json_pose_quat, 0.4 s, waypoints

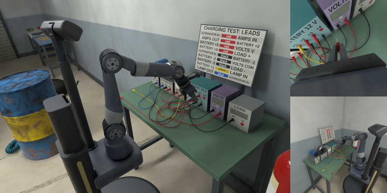R 518 -144 145, 47 -16 -87, -30 -95 1, 11. Base. Camera -215 -815 723, 45 75 -48, 82 -56 -10
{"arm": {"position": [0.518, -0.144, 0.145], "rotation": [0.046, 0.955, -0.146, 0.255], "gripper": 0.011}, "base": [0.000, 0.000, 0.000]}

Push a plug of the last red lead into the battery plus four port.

{"arm": {"position": [0.570, -0.117, 0.113], "rotation": [0.009, 0.966, -0.020, 0.259], "gripper": 0.000}}
